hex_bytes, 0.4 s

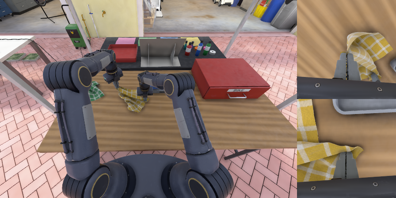R -25 675 528, 0 100 0, 100 0 6, 0. L -219 541 539, 0 100 0, 70 0 71, 2. Base. Head 0 52. Camera 693, 0 78 62, 100 0 0

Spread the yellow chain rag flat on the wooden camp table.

7FA8286FC8007F167FE2B800800800800800800FFF800800800800800
